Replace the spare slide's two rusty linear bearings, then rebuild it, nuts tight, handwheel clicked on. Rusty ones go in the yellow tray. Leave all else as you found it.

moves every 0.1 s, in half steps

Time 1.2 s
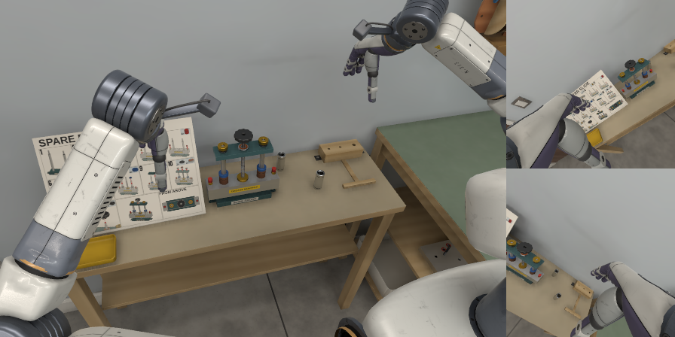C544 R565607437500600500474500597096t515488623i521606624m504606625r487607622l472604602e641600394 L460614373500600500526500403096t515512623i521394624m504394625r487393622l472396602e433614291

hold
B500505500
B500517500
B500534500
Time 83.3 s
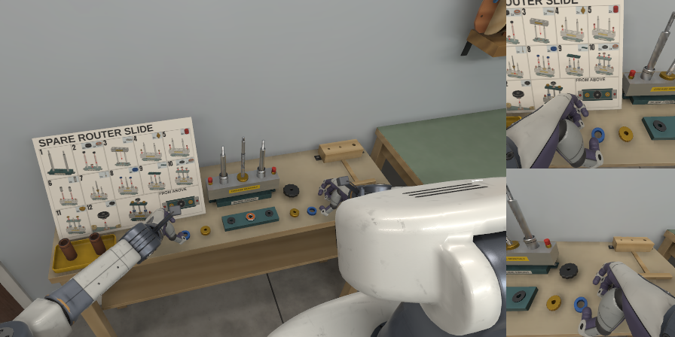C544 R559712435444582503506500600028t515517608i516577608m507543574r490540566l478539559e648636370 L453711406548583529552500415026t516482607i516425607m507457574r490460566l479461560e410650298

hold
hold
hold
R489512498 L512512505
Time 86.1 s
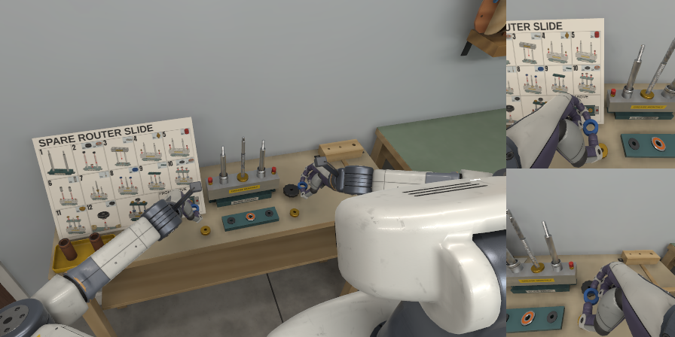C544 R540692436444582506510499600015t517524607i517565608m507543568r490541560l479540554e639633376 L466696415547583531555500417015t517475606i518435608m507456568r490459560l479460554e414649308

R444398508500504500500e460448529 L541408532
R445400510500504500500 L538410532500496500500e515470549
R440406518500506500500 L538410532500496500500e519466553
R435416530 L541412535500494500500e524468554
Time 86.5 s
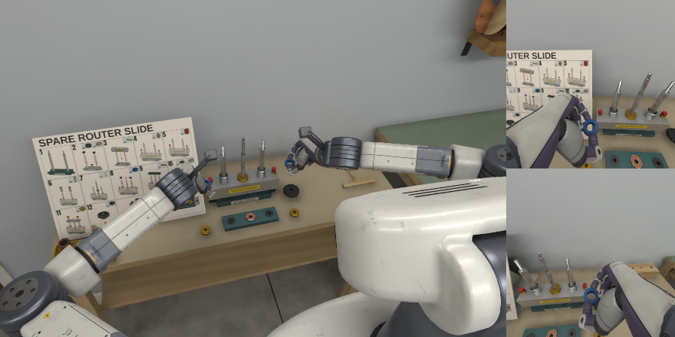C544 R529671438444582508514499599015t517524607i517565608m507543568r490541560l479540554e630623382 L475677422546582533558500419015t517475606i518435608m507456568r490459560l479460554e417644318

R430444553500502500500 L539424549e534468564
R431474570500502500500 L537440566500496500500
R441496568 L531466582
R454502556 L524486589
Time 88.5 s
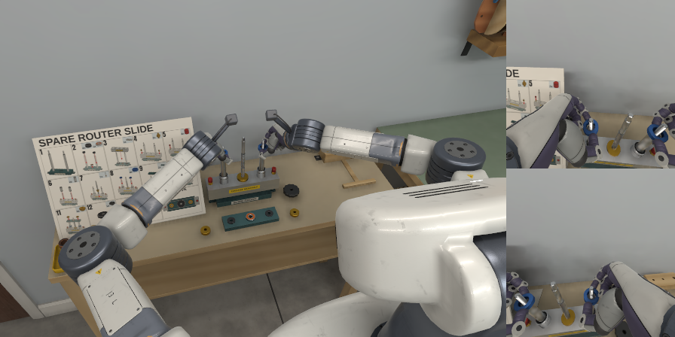C544 R512675455444582508515500599014t517525606i517565608m507543568r490541560l479540554e609626388 L484676447547582534560498420015t517475606i517435608m507456568r490459560l479460554e435643339

R500540500 L499540501
R500554500 L499554501
R500564500 L497564500
R500562500 L499564499
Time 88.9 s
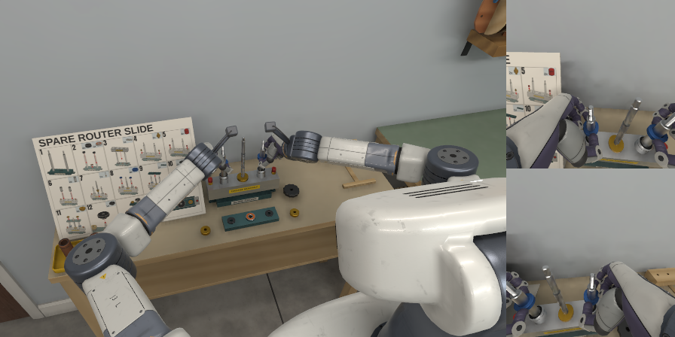C544 R512684455444582508515500599015t517525606i517565608m507543568r490541560l479540554e608632388 L484684447546582533560498420015t517476607i517435608m507456568r490459560l479460554e436648338

R500554500 L500554500e507520495
R500540500 L500540500e506512497
R500526500 L499528499e504510498
R499514499 Le503506500
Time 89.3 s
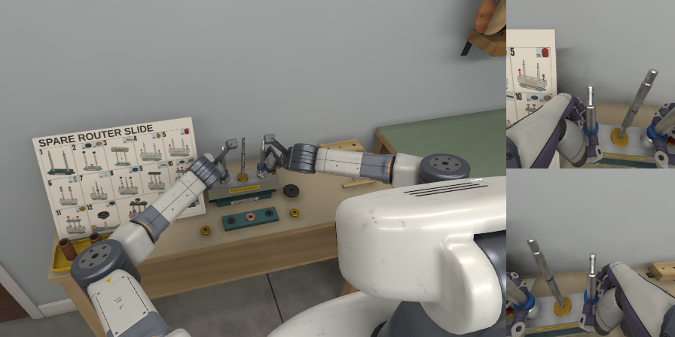C544 R512695455444582508515500599015t517525606i517565608m507543568r490541560l479540554e606637387 L484695447547582533560498420015t517476607i517435608m507456568r490459560l479460554e438651337

L499506501
hold
hold
R500500500 Lt501500500r500500501
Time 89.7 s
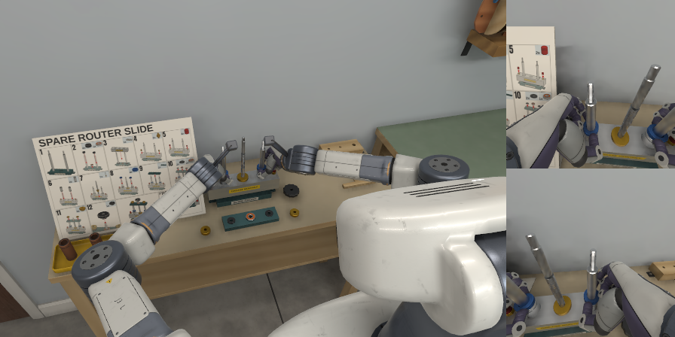C544 R512695455443582508515500599015t517525606i517565608m507543568r490541560l479540554e606637387 L484696447546582533560498420015t518476607i518436608m507456568r490459560l479460554e438652337

Lt500502503i499498505
Lt501509512i497485515m500500502l500500501
Lt499522517i496469517m500501504r500500502l500500502
Lt498531513i499464509m500500505r500501503l500500503
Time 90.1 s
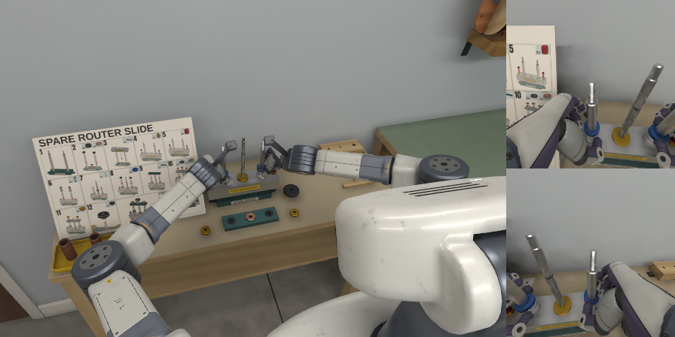C544 R512695455444582508515500599015t517525606i517565608m507543568r490541560l479540554e606637387 L483696447546582533560498420033t519485619i514419623m507456570r490459561l478460555e438652337

Lt499524505m500500504r500502503
Lt498514499r500501503
Lt498506498i501497499l500500502
hold
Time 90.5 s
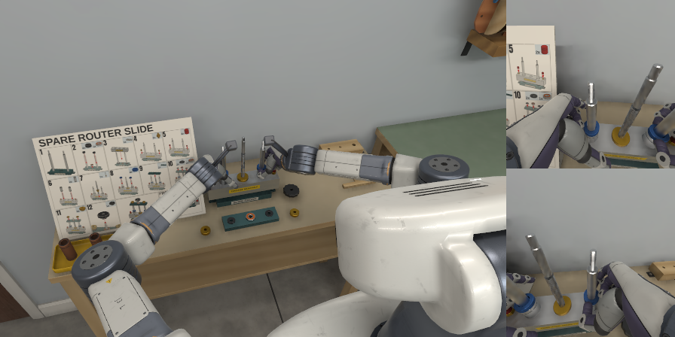C544 R512695455444582508515500599015t517525606i517565608m507543568r490541560l479540554e606637387 L484696447546582533560498420070t516510623i515395624m507456574r490461565l478460558e438652337

Rt499500500r500500501 Lr500499501
Rt500499503i500500504m500500501 Lt500501500l501501501
Rt502494511i498512514m500500502l500500501
Rt498479517i496529517m500500504r500500502l500500502
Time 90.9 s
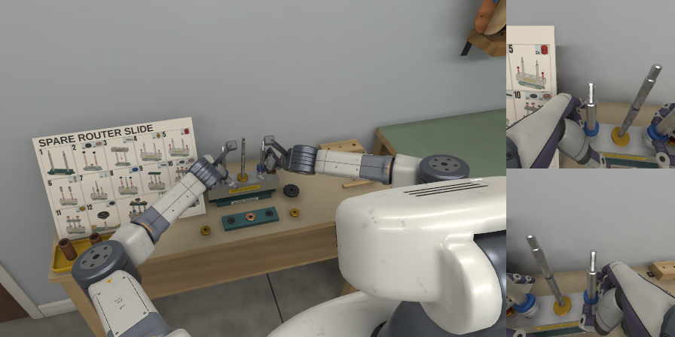C544 R512695455444582508515500599018t518523610i517568614m507543568r490541561l479540555e606637387 L484696447547582533560498420071t515513623i515396624m507456574r490460566l479461560e438652337

Rt499470514i498536510m500500505r500499503
Rt500474506i500524502m500500505r500498503l500500502
Rt499483500r500499503l500500502
Ri501504499
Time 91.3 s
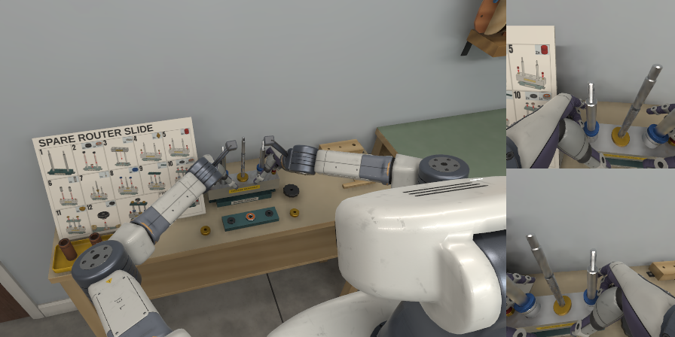C544 R512695455444582508515500599068t517490624i515603625m507543574r490539565l478540558e606637387 L484696447547582533560498420071t515512623i515396624m507456574r490460566l479461560e438652337

Rt498496499l500500502
Rr500501501
Rl501499501
R506492500t500511501i500490501 L496490496t500484502i500511501
R515476498i500489502 L484472488t500483502i500512501
R529462492500498500500t500514501i500486501 L473456476500504500500t500486501i500513501
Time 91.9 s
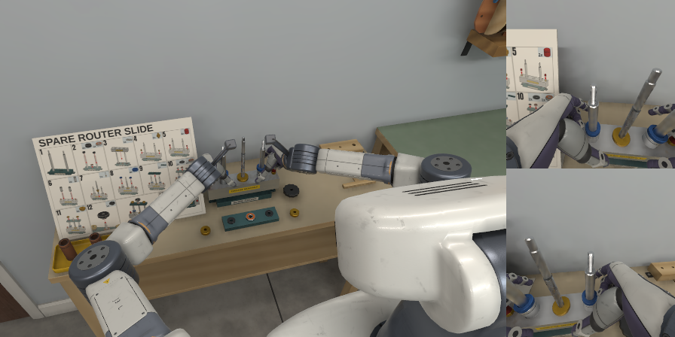C544 R513693455444582508515500599059t515496624i515597625m507543575r491540566l479539559e608636387 L482693447547582533560498420054t515500625i515406626m507456574r490460566l479461560e436651336

R542456484500490497500t500512500i500489500 L468454458499514504500t500494500
R545462474500480494500t500504500i500495500m500500499 L472468445498526509500t500497500i500505500m500500499r500500499l500500499
R540480468500472494500t500503500i500498500m499500500 L482490443496534510500t500497500i500501500m499500500r499500500l500501500
R532500465501468493500t500504500i500497500 L493512442495538509500i500502499l500501500e459480462
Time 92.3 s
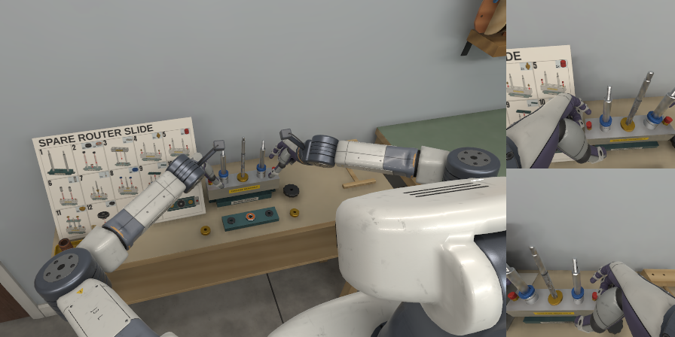C544 R521686449445584502503499600046t515505624i515588626m506543574r491540566l479539559e619630386 L477687436547585525547500412044t515494625i516413626m506456573r490460566l479461559e426646329

R528512463500468492500t500509500i500492500m500500497r499500498l500501498 L500528441495538509500t500499500i500501500m500500501l500500501
R525524458500468492500t500501500i500499500m501500500r499500500l500500501 L509548440496532507500t500495500i500506500m500500498r500500498l500499498
R520538451500470492500t500499500i500501500m500500501l500500501 L520570442499520504500t500501500i500502500m501500500r501500500l500499500
R516556447500476494500m500500502r500500501e522508490 L527580452499510501500t500497500i500505500m500500499r500500499l500500499
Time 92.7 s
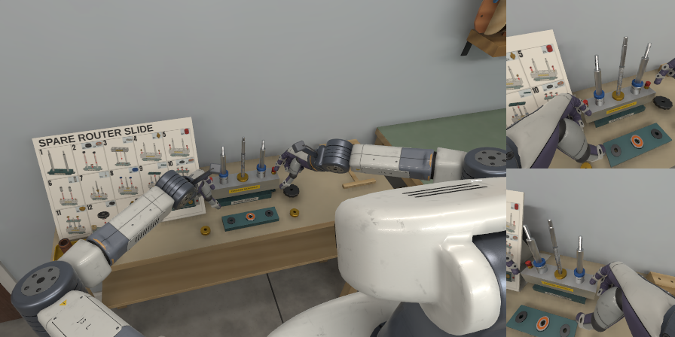C544 R527691440452587491481499598040t515509624i515585626m506543574r490540566l479539559e626628383 L479696423546588513527500404039t515491625i516416626m506456573r490460565l479461559e421647322

R506570449500486497500 L525572463t500501500i500498500m500500501r500500501l500500501
R498572458 L519548476m500500501
R496562466 L509524490
R496540478
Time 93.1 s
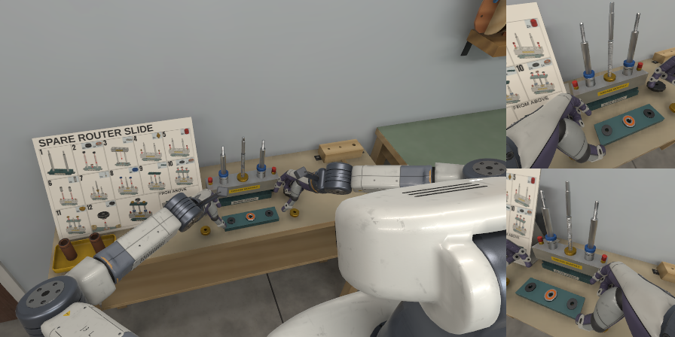C544 R527705431453588488474500597041t515508624i515585626m506543574r490540566l479539560e628635382 L483707418546588512526499403041t515491625i515415626m506456574r490460566l478461559e421653319

R498520487
hold
R500500500
hold
hold
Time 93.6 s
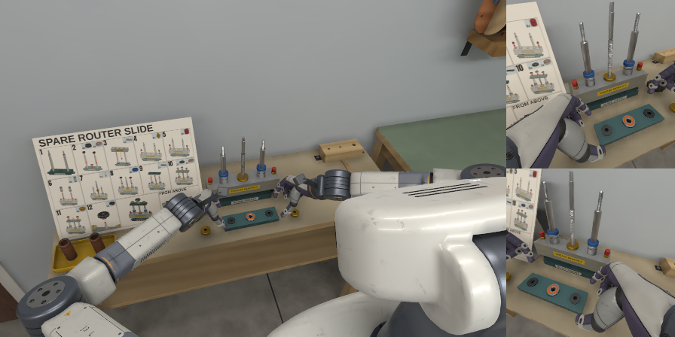C544 R527707430453588488475500597041t515508624i515585626m506543574r490540566l479539560e628637381 L483707418546588512526499403041t515491625i515415626m506456574r490460566l478461560e422653319

R490514499 L510514501
R480528495500498500500 L520526505
R473538494 L526538507500498500500
R474538496 L524538506e520520513
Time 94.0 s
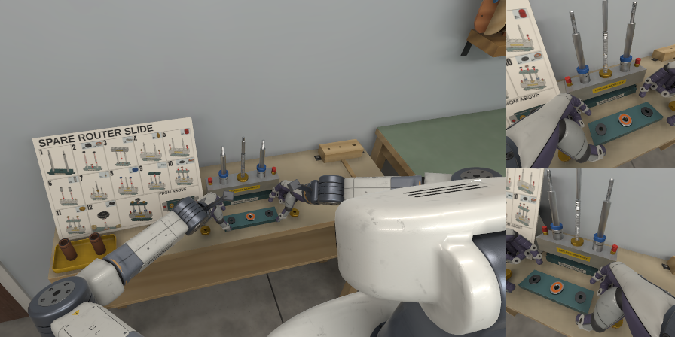C544 R523713429454588487474500596041t515508624i515585626m506543574r490540566l479539560e625640382 L487713419547588512526499403041t515491625i515415626m506456574r490460566l478461560e424656321

R481534497 L517536502
R493528499 L507528501
R499516499 L503518500
hold
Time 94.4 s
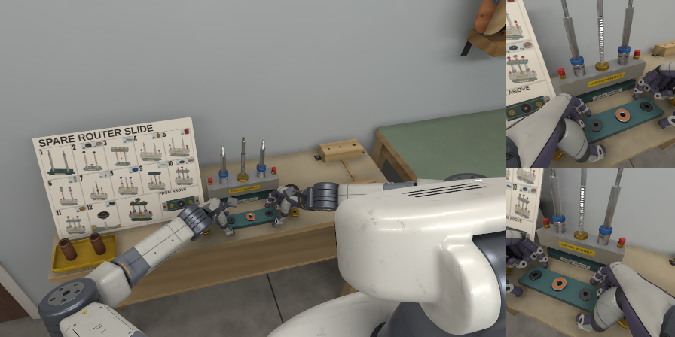C544 R521718428454588487474500596041t515508624i515585626m506543574r490540566l479539560e622645382 L488718419546588512526500404041t515491625i515415626m506456574r490460566l478461560e427659322

R500500500
hold
Rt500506500i500494500 Lt500496500i500505500
Rt500512500i500488500 Lt500490500i500511500
Li500511500
Rt499510500i499489500 Lt500491500i500512500
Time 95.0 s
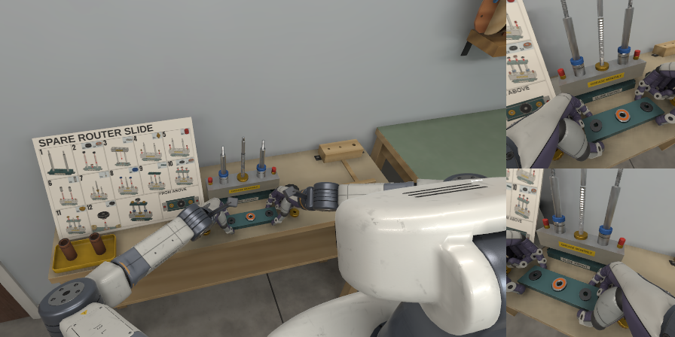C544 R521718428453588487474500596029t516516625i515577626m506543574r490540566l479539560e622645382 L488718419546588512526500404030t515484625i515423626m506456574r490460566l478461560e427659322

Rt499499500i500498500 Lt500499500i500501500
Rt500506499i501491498m500500498r500500499l500500499 Lt500495499i500508499m500500499r500500499l501500499
Rt501515497i502483496m500500497r500500497l500500497 Lt501486497i502516496m500500497r500500497l501500497
Rt501521496i502479495m500500497l501500497 Lt501479495i502522494
R500496500m500500497r500500497 L500496500m500500497r500500497
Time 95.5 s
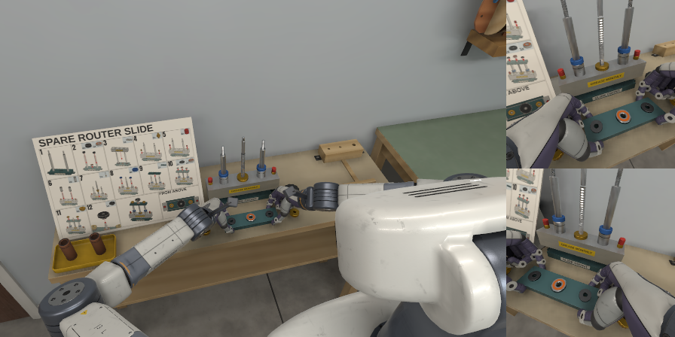C544 R521718428453588487474500596027t516516624i515574625m506543572r490540564l479539557e622645382 L488718419546588512526500404027t515483625i515426625m506456572r490460563l479461557e427659322

R500478500t501523495i503478495m500500497r500500497l501501498 L499478501t501476495i502522495m500500497r500500497l501500498
R501454501m500500497l501500498 L499454501m500500497l501499498
R500428503m500500497r500500497l500500498 L499428501m500500497r500500497l500500498
R500410503m500500497r500500497l500500498 L497410500t502477495m500500497r500500497l500500498e482458505
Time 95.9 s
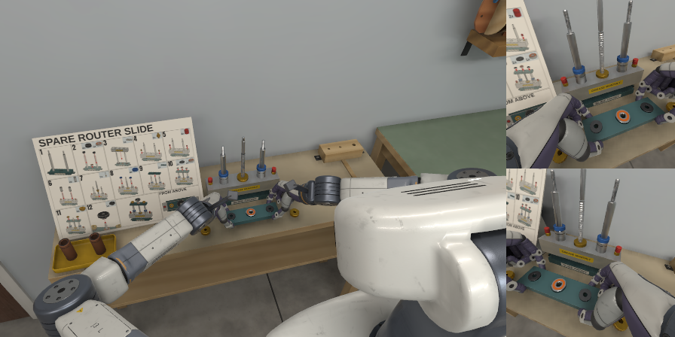C544 R521710429453588488474500597026t515517624i515574625m506543568r490540561l479540555e624640382 L488710420546588512526500404027t515483624i514426625m506456568r490460560l479460555e425656322

R500400503 L497398503e482450508
R500394506m500500497r500501497l500501498 L497394506i503523494m500500497r500499498l500499498e483448509
R500394506 L497394506e488452510
R500394506 L497394506e489448512
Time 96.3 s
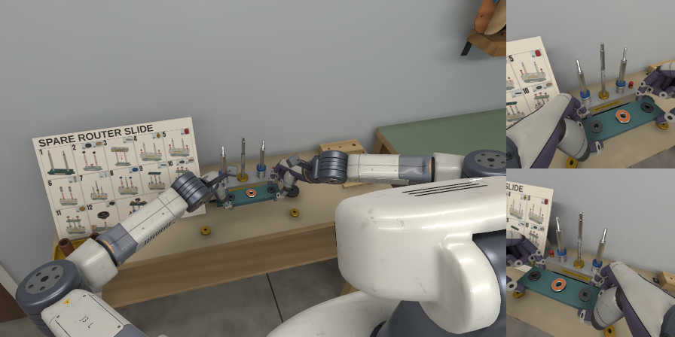C544 R521689430453588488474500597026t516517624i516574626m506544565r490540557l478540552e626628384 L488689421546588513526500404027t515483624i514426625m506456565r490459558l478459553e422646324

R499394504i502477494m500501498r500501499l500501499e506436500 L497394506m500499498r500499499l500499499e495466509
R499392504 L497392506500502500500e495452512
R499394507 L497394506e496446513
R499396513r499502499 L496396513r499499499l500499499e501444517
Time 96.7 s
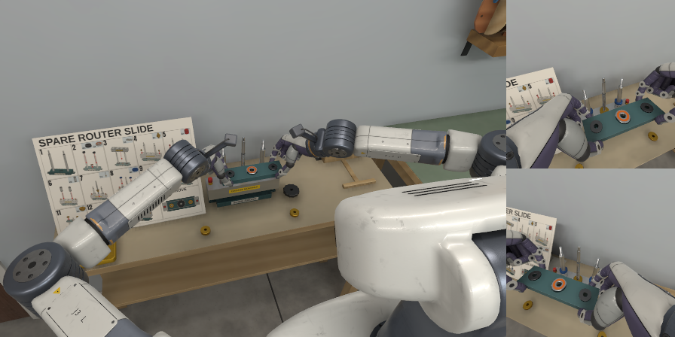C544 R521667431453588488474500597027t516517624i515574625m506545563r490541557l478541551e627616383 L488667422546588512526500403027t515483624i514426625m506455563r490459557l478459552e421636326

R493412534500502500500 L490412534
R486432560 L484432562
R478466583 L477466585
R476496592 L476496592
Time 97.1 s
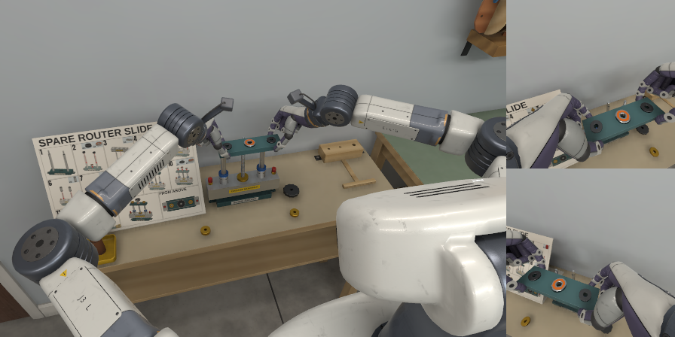C544 R518652441453588488474500597027t516517624i515574625m506545563r490543556l478542551e621610385 L485653433547588512525500403027t515483624i514426625m506455563r490458556l478458551e426629334

R481512580 L480510579
R486508560 L484508559
R494504530 L492502530
hold
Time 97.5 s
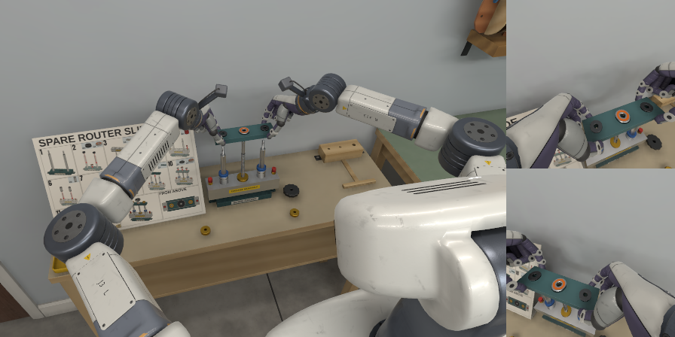C544 R515654454453588487474500597027t515517624i515574625m506545563r490543556l478542551e612613388 L482655446547588511525499403027t515483624i514426625m506455563r490458556l478458551e433629341

R500498500 L499498499
L499500499
R500502500 L497502500t500477495r500499500
R500510503 L497510503
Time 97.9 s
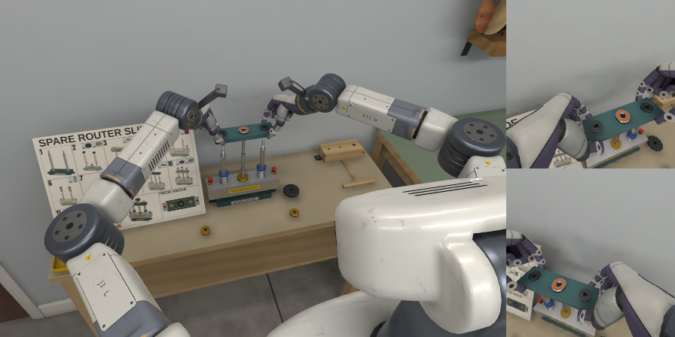C544 R515654454453588488475500597027t515517624i515574625m506545563r490543556l478542551e611613388 L482655446547588512525500403027t515483624i514426625m506455563r490458556l478458551e433629341

R500516503499500499500 L497518503
R500520503 L497522503e500504500
R499520501 L497520500
R501520501 L499518499
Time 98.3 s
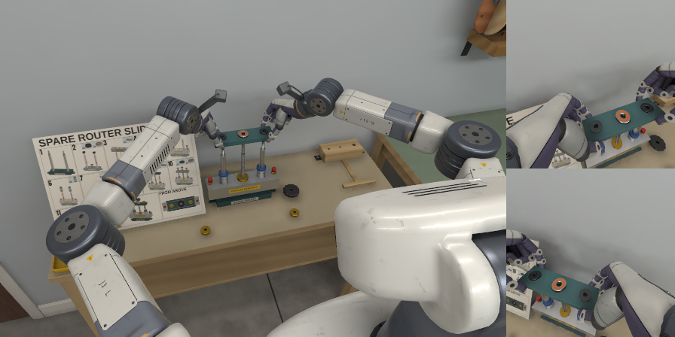C544 R514658455454588487474501597027t515517624i515574625m506545563r490543556l478542551e610615388 L481658446547588512525500403027t514483624i514426625m506455563r490457556l478458551e433631341

R503518500 L500520497
R503520500 L499520499
R501518499 L499518499
R501510499 L499510499
